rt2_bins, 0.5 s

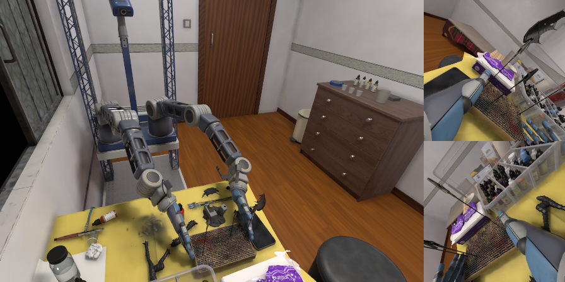R 997 146 807, 34 93 -16, 75 -37 -55, 25, tips 47 87 62, 22 121 82, 3 129 86, -15 121 82. L 995 239 802, 45 -89 -9, -82 -46 34, 23, tips 46 -87 62, 22 -118 85, 3 -129 86, -15 -122 82. Camera 1423 1 1393, -79 31 -52, 33 94 4

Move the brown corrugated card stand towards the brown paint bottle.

0 127 127 173 128 128 128 182 128 128 128 128 128 128 128 128 127 128 129 127 127 128 173 128 128 128 181 128 128 128 128 128 128 128 128 128 128 128 128
